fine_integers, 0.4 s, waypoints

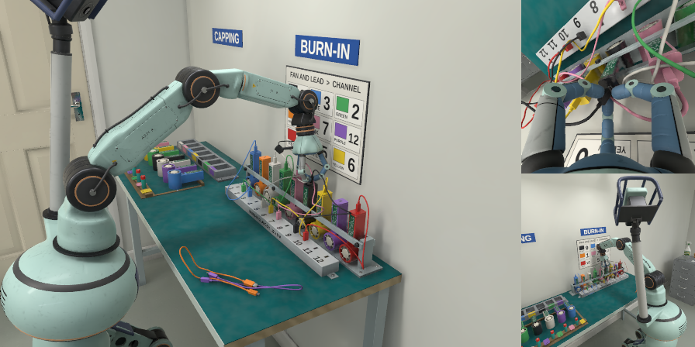R 606 -80 172, 0 -25 -97, 87 48 -13, 13, tips 0 -15 132, 13 7 129, -12 6 132. Base. Camera -134 -1077 683, 45 81 -37, 87 -49 -1
60612,-7967,17163,15082,25967,-3267,1267,0,-1479,13154,1252,731,12948,-1223,622,13233,0,0,0

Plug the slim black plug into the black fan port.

60664,-7242,17290,15316,26474,-2336,52,0,-1096,12983,1117,612,12886,-476,274,12787,-7,-7,1
